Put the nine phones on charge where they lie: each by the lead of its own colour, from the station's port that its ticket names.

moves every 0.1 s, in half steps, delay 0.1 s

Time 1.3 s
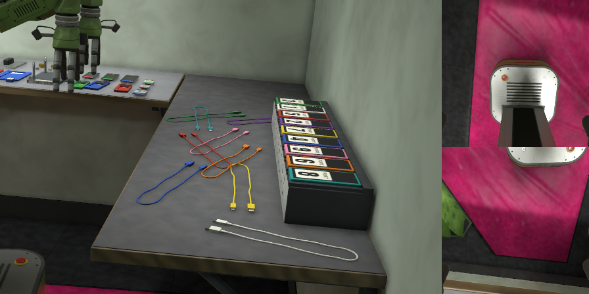C518 R403589634500600500489500599126t518426647i518574647m482574647r482426647e332555620 L406589695500600500511500401126t518574647i518426647m482426647r482574647e337554716

R498502500 L498502500
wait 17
Lt500499500i500501500m500501500r500499500
R502504500t500506500i500494500m500494500r500506500 L502504500t500494500i500506500m500506500r500494500
R506506501t500512500i500489500m500489500r500511500 L506506501t500488500i500512500m500512500r500488500
Rt500511500i500489500m500489500r500511500 Lt500489500i500512500m500512500r500488500
Rt500509499i500489499m500489499r500511499 Lt500491500i500511500m500511500r500489500
Rt500506500i500489500m500489500r500511500 Lt500494500i500511500m500511500r500489500
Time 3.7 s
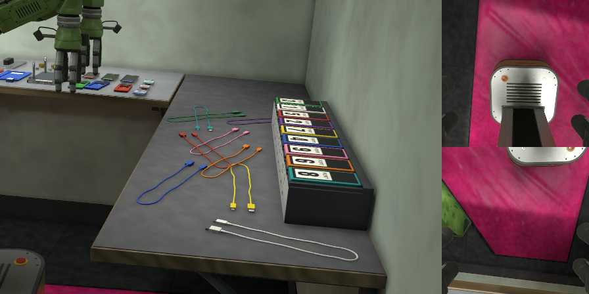C518 R404590634500600500489500599109t518438647i518562647m482562647r482438647e333555620 L407590695500600500511500401108t518562647i518438647m482438647r482562647e337555716

Rt500505500i500489500m500489500r500511500 Lt500495500i500511500m500511500r500489500
Rt500506500i500488500m500488500r500512500 Lt500495500i500511500m500511500r500489500
Rt500507500i500489498m500489498r500511498 Lt500493500i500511498m500511498r500489498
Rt500508500i500489494m500489494r500511494 Lt500492499i500511493m500511493r500489493
R496504500t500508500i500488488m500488488r500512488 L496504500t500491500i500512488m500512488r500488488
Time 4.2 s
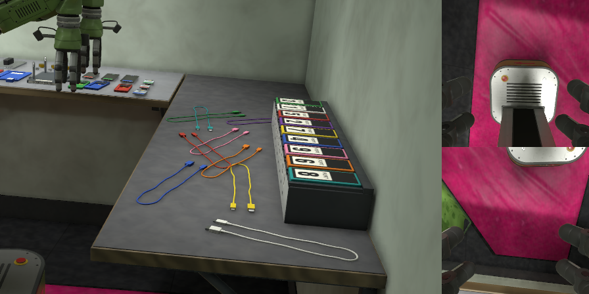C518 R404590634500600500489500599081t518448647i518545646m482545646r482455646e333555620 L406590695500600500511500401082t518553647i518455646m482455646r482545646e337555716

Rt500508498i500487486m500487486r500513486 Lt500491498i500512486m500512486r500488486
Rt500509494i500489489m500489489r500511489 Lt500491494i500511490m500511490r500489490
Rt500509491i500490495m500490495r500510495 Lt500491491i500511495m500511495r500489495
Rt500510488i500491498m500491498r500509498 Lt500491488i500510498m500510498r500490498
Rt500511490i500495500m500495500r500505500 Lt500489489i500506499m500506499r500494499
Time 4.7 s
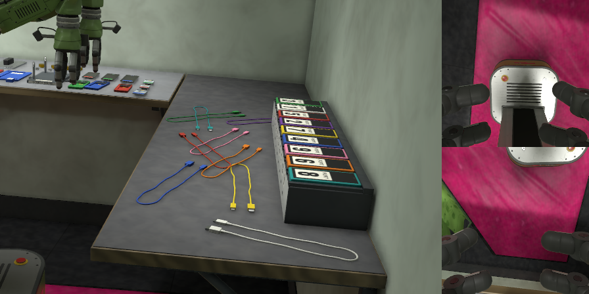C518 R404590634500600500489500599049t518462640i518527631m482527631r482473631e333555620 L406590695500600500511500401049t518538640i518473631m482473631r482527631e337555716

Rt500509493i500495500m500495500r500505500 Lt500491493i500504500m500504500r500496500 B501499500
Rt500508497 Lt500493497i500502500m500502500r500498500 B505495500
Rt500508499 Lt500494499 B511489500
Rt500504499i500498499m500498499r500502499 Lt500495500 B517482500
Rt500508496i500489494m500489494r500511494 L507504493i500501499m500501499r500499499 B523476500
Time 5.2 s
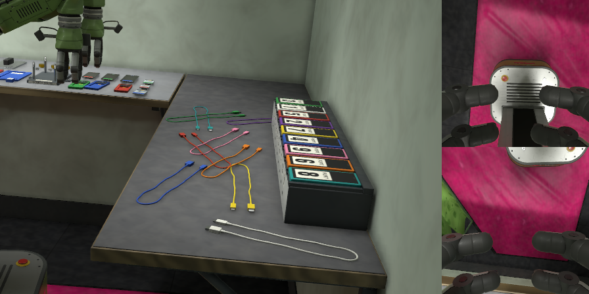C518 R406589632500600500489500599029t518476631i518521631m482521631r482479631e335555618 L409590693500600500511500401031t518525630i518478631m482478631r482522631e340555714

Rt500502500i500500499m500500499r500499500 Lt500494498i500507497m500507497r500493497 B528471500
Rt500504498i500493497m500493497r500507497 Lt500499499i500502499m500502499r500498499 B532467500
Rt500499502i500506503m500506503r500495503 Lt500495498i500507497m500507497r500493497 B536462500
Rt500499501r500496502 Lt500501501i500497502m500497502r500503502 B540459500
B543456500
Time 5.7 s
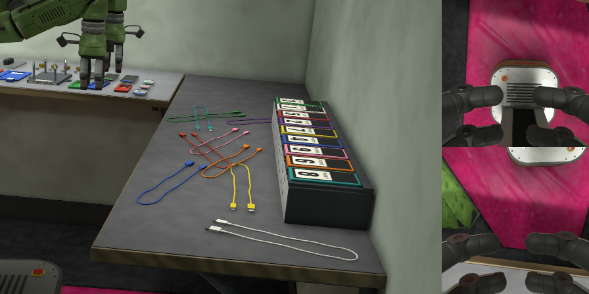C518 R426590615500600500489500599021t518480630i518517629m482517629r482483629e353555604 L429590677500600500511500401020t518519629i518484628m482484628r482516628e357555699

B545453500
B547451500
B549450499
Li500499500m500499500r500501500 B549449499
B548450500
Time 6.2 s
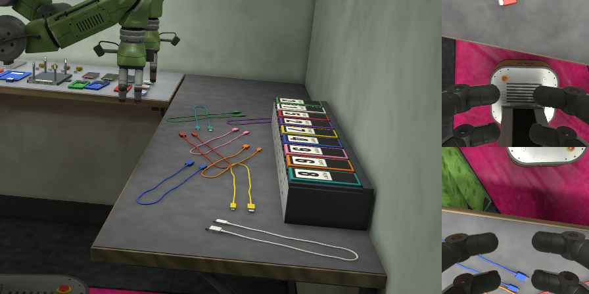C518 R455590592500600500489500599026t518479630i518521630m482521630r482479631e381555581 L457590653500600500511500401026t518521630i518480631m482480631r482520631e385555677

B547451500
B546452500
B544454500
B541458500
B537462500
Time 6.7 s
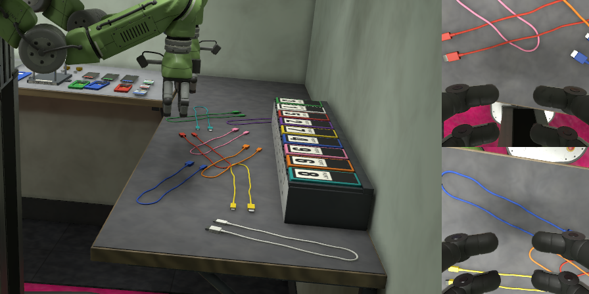C518 R483590568500600500489500599026t518479630i518521630m482521630r482479631e409555557 L485590630500600500511500401026t518521630i518479631m482479631r482521631e414555653

B533466500
B528471500
B524476500
B518481500
B512487500
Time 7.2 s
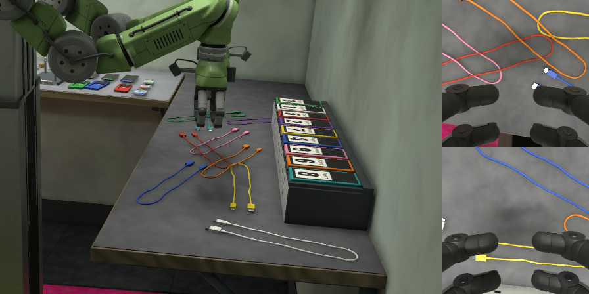C518 R501590554500600500489500599026t518479630i518521630m482521630r482479631e428555542 L503590615500600500511500401026t518521630i518479631m482479631r482521631e433555637

B507493500
hold
hold
hold
hold
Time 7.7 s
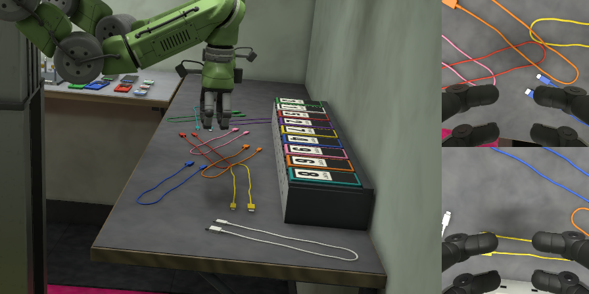C518 R503590552500600500489500599026t518479630i518521630m482521630r482479631e432555538 L506590613500600500511500401026t518521630i518479631m482479631r482521631e437555634

hold
hold
hold
hold
hold
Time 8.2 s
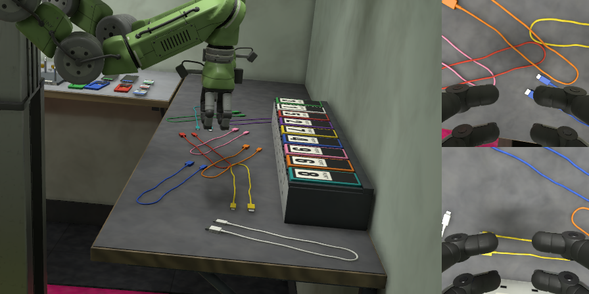C518 R503590551500600500489500599026t518479630i518521630m482521630r482479631e432555538 L506590613500600500511500401026t518521630i518479631m482479631r482521631e437555634

R523502506 L504506478500486500500t500497500i500502500m500502500r500498500
R551502509 L513510448500470500500t500495500i500505500m500505500r500495500
R575502507 L525516425500456500500t500495500i500505500m500505500r500495500
R586502498498500498500 L531520409500444500500t500498499i500504498m500504498r500496498
R578504472496500498500 L530520399498440500500t500492496i500513493m500513493r500487493e550508455
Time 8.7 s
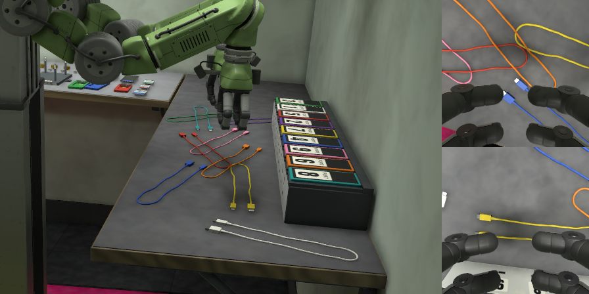C518 R515590553499600500489500599026t518479630i518521630m482521630r482479631e442555540 L510592601500600500536501407018t518516630i518483631m482483631r482517631e443557631

R555504442496500496500e532494501 L528518399498440498500t500501500i500501500m500501500r500499500e550502453
R528504417493500495500 L526516399500440498500t500496498i500510496m500510496r500490496
R507504403491500495500 L524516397500438498500t500503503i500495504m500495504r500505504e549494443
R494506396492500497500 L528516399498438496500
R486508395490500497500 L530518399498438496500
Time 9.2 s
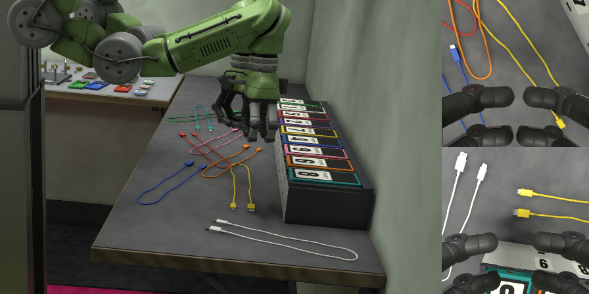C518 R526591533501600494489506599026t518479630i518521630m482521630r482479631e452554539 L518597573499600501581501442008t518514629i518490628m482490628r482510628e457558616

R480508397490500497500 L530516401498440498500
R472508400490500497500 L529516405496442498500
R464508403490500497500 L522524421496450498500i500499500m500499500r500501500e531486451
R456506404490500497500 L514538442498462498500
R449506409490500497500 L507560469498480498500
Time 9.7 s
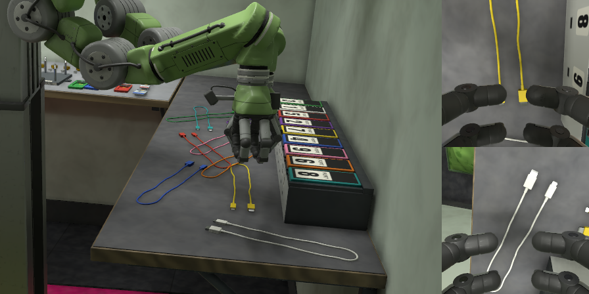C518 R519593505504599487489514598026t518479630i518521630m482521630r482479631e448556536 L526603548499600501599501489015t518516631i518485631m482485631r482515631e469556599

R496500502500500500500 L496500502500500500500
hold
hold
hold
hold
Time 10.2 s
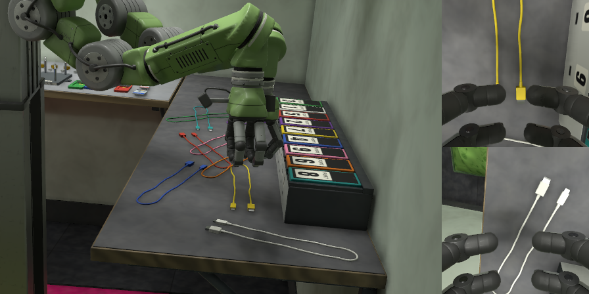C518 R518593502504599486489515598026t518479630i518521630m482521630r482479631e447557536 L526604547499600501600501492015t518516631i518484631m482484631r482516631e470556597

R496502496
R484502481
R472504463e494512497 Le502496500
R460506442e495522492 Le502494500
R451508426
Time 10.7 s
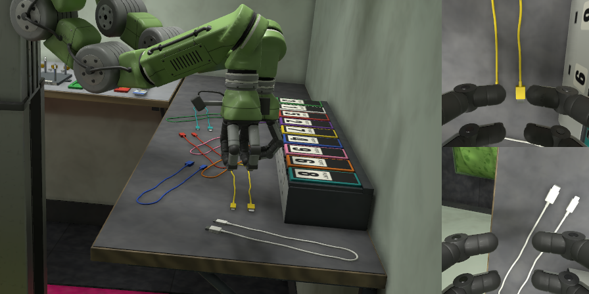C518 R514594496505599486489514598026t518479630i518521630m482521630r482479631e446558536 L526604547499600501600501492015t518516631i518484631m482484631r482516631e470556597

R446508419496500498500
R445508415494500499500 L498504502
R444508417492500499500 L500518500
R498500504500500500500 L498500502
hold
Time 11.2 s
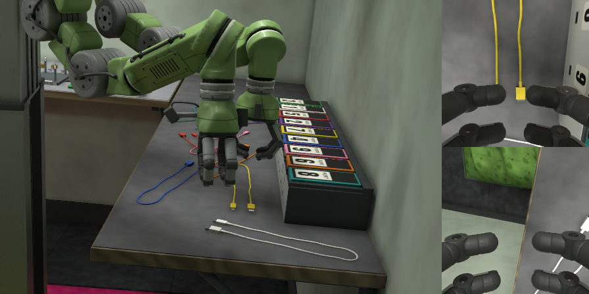C518 R505595481506599485489516598026t518479630i518521630m482521630r482479631e444561534 L525604547499600501600501492015t518516631i518484631m482484631r482516631e470556597

hold
hold
hold
R515502486 L498518498e498494500
R529502469 L500536496500498500500
R527502449496500498500 L502552496498496500500
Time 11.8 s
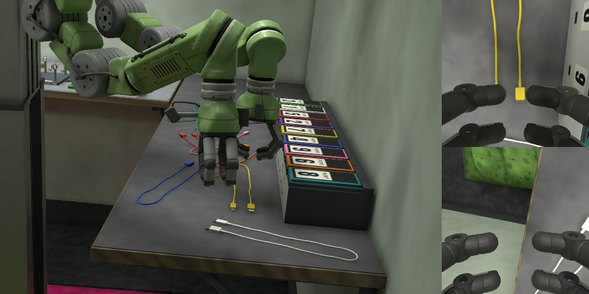C518 R506595480506599485489516598026t518479630i518521630m482521630r482479631e445561533 L526605547499600501600501492015t518516631i518484631m482484631r482516631e470555597

R516504434494500499500 L503558494498496498500
R491504425492500497500 L502552496498496498500
R464504419489500495500 L498542498
R444504421487500495500 L498522500
R434506426488500497500
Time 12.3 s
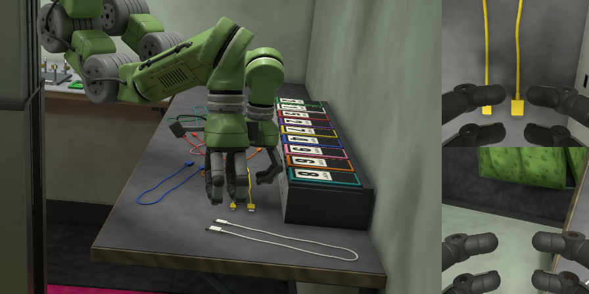C518 R507596461507598480489521597026t518479630i518521630m482521630r482479631e451562525 L527619545499600500600501495015t518516631i518484631m482484631r482516631e470559597

R431508432488500497500e482502498
R427508437488500497500e478502502 L498502502500500498500
R422508441488500497500e480510500 Le500498500
R418508444488500497500
R420506442488500497500
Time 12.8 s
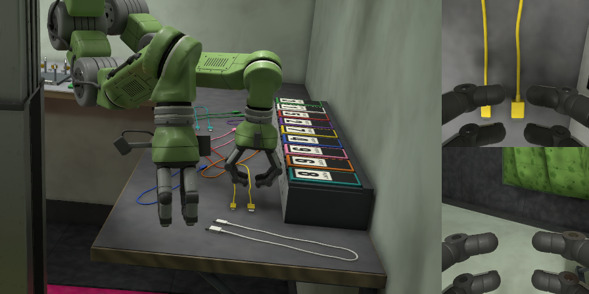C518 R488598442510595470490531594026t518479630i518521630m482521630r482479631e446564524 L526620545500600500600500495015t518516631i518484631m482484631r482516631e469559597

R426508443488500499500
R439506452490500499500
R456506464492502499500
R476502482
R492502497498500500500
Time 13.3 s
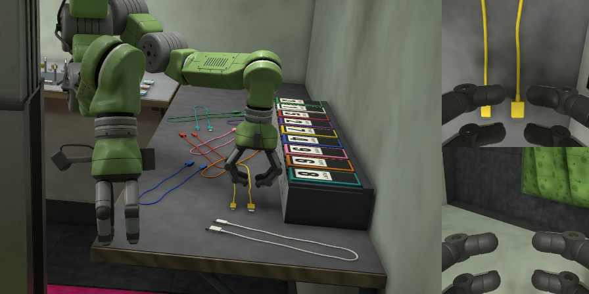C518 R471599427512591461491540591026t518479630i518521630m482521630r482479631e442567522 L526619545500600500600500495015t518516631i518484631m482484631r482516631e470559597

hold
R498500502
hold
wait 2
R498498502
hold
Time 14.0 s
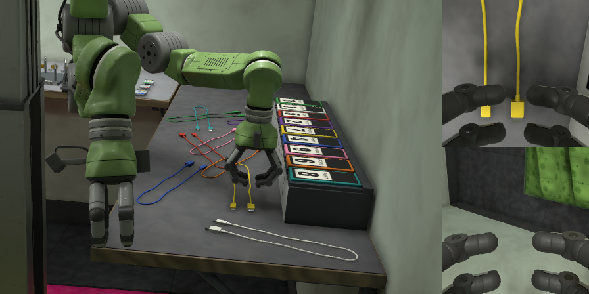C518 R470599426512591461490540591026t518479630i518521630m482521630r482479631e442567522 L526619545500600500600500495015t518516631i518484631m482484631r482516631e470559597

hold
hold
L498512504500498500500
L497524506
L497532508
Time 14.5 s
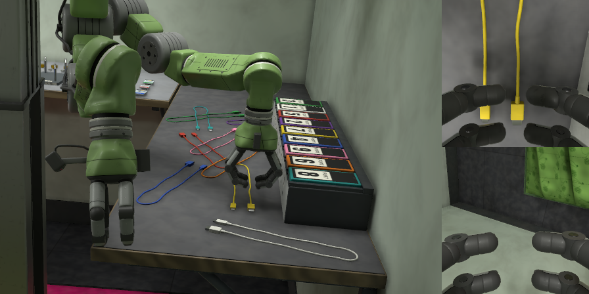C518 R470599426512591461490540591026t518479630i518521630m482521630r482479631e442567522 L526621545500600500600500496015t518516631i518484631m482484631r482516631e470559597

L499536508
L499536508500498500500
L497534506
L496528504
L498520502
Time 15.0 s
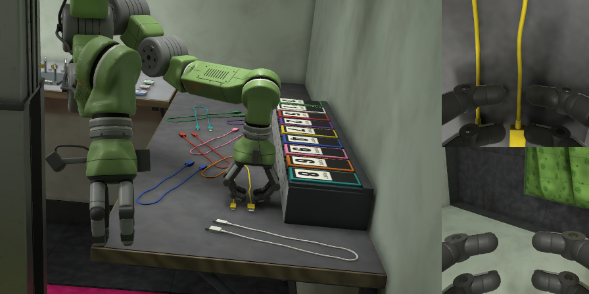C518 R470599426512591461490540591026t518479630i518521630m482521630r482479631e442567522 L526630547500600501600500497015t518516631i518484631m482484631r482516631e469562598

L500512502
L498508502
hold
hold
hold
Lt500495500i500505500m500505500r500495500
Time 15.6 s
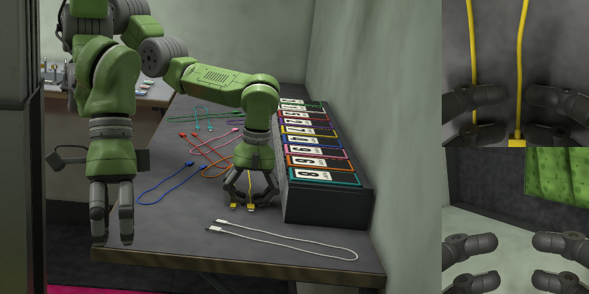C518 R470599426512591461490540591026t518479630i518521630m482521630r482479631e442567522 L527632547500600500600500497015t518515631i518484631m482484631r482515631e470562598

hold
Lt500495500i500505500r500495500
Lt500496500i500505500m500505500r500495500
L498506500t500497500i500505500m500505500r500495500
Lt500497500i500505500m500505500r500495500
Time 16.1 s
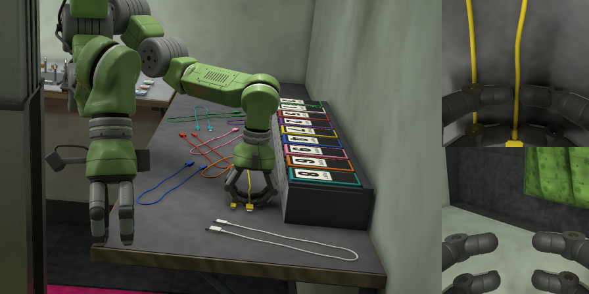C518 R470599426512591461490540591026t518479630i518521630m482521630r482479631e442567522 L527632547500600500600500497003t518509631i518491631m482490630r482509631e470562598

Lt500497500i500505500m500501500r500499500
Lt500496500i500505500
L496506502t500495500i500506500
Lt500499498i500503498m500503498r500497498
Lt500496496i500507495m500507496r500493496
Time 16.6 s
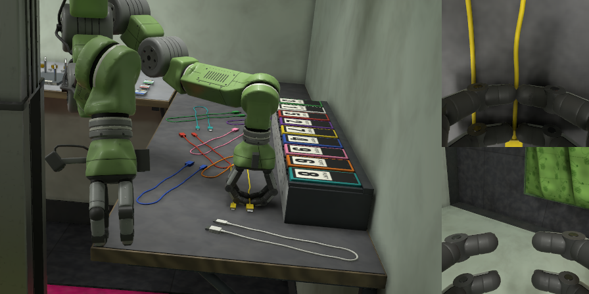C518 R470599426512591461490540591026t518479630i518521630m482521630r482479631e442567522 L527632547500600500600500497000t518507632i518493632m482491631r482508631e470562598

hold
hold
Lt500495498
hold
L496504502
L496500502r500494497
